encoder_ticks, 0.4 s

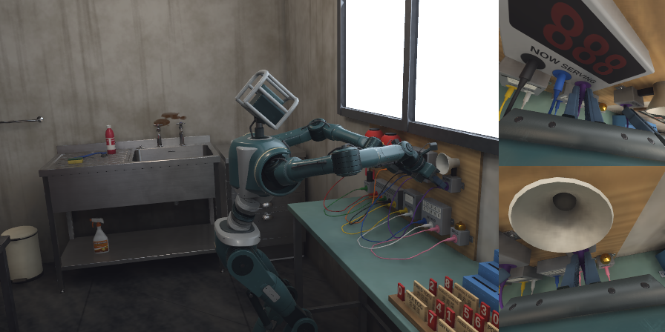R joints 123 60 -121 96 -108 47 -135, 623 -354 258, 76 -1 -65, 0 -100 1, 12. L joints 109 -14 -109 59 -113 49 -76, 623 -194 257, 76 -30 -57, -1 -89 46, 12. Torso joints 350. Base. Camera -369 -1802 717, 19 96 -22, 98 -20 -4
3444,2736,671,3143,817,2579,515,12,3291,1891,805,2721,764,2600,1180,12,350,0,0,2048

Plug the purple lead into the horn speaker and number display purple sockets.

3443,2736,671,3143,817,2579,515,24,3290,1888,809,2714,774,2602,1171,24,350,0,0,2048
